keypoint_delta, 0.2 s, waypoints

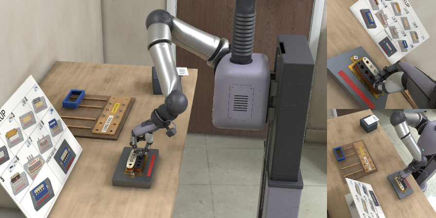R -62 900 1442, -4 100 2, -99 -4 12, 4, tips 12 31 105, 20 47 106, 5 48 106, -9 35 50. Base. Camera 1809, 0 46 89, 100 -1 0

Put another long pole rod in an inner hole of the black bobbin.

R499485501508500500493499502t500495500i500505500m500505500r500500500 B500500500
